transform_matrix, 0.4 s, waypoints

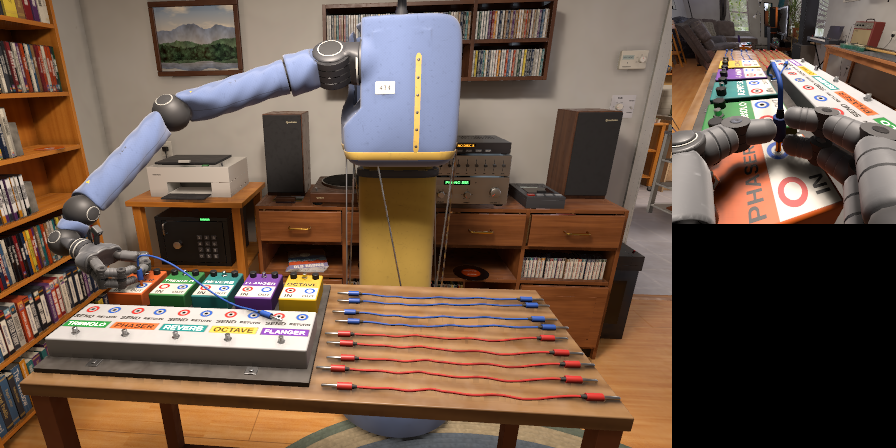R 692 -662 92, 27 94 -19, 96 -27 -1, 6, tips 0 -19 160, 15 10 160, -15 10 161. Base. Camera 1541 -42 537, -94 -13 -33, -13 99 -1
matrix: 0.060 0.962 0.266 0.692 0.183 -0.273 0.945 -0.662 0.981 -0.008 -0.192 0.092; gripper: 0.006; thumb: 0.000 -0.019 0.160; index: 0.015 0.010 0.160; middle: -0.015 0.010 0.161
base: 0.000 0.000 0.000

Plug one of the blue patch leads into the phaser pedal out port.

matrix: 0.061 0.962 0.266 0.692 0.184 -0.273 0.944 -0.662 0.981 -0.009 -0.194 0.084; gripper: 0.000; thumb: 0.000 -0.005 0.152; index: 0.015 0.002 0.155; middle: -0.015 -0.003 0.153
